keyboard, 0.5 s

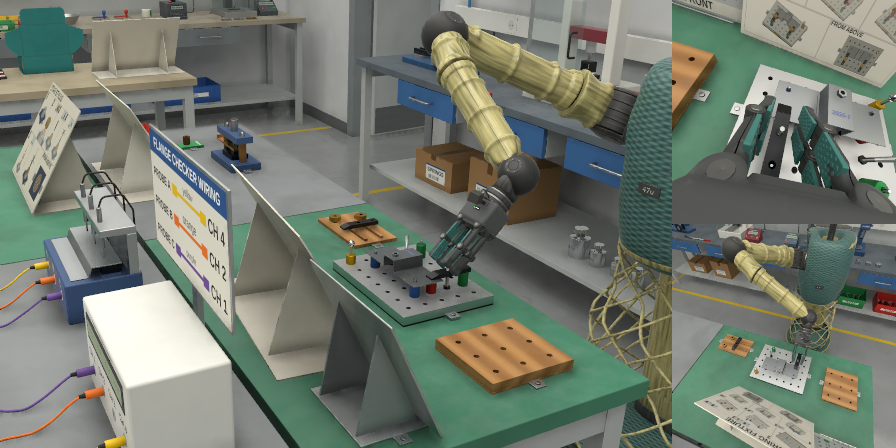R 240 663 1496, -64 68 -35, -46 2 89, 33. Camera 753, 0 37 93, 100 -1 0

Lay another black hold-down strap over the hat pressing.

> a20 r42 w68 z7
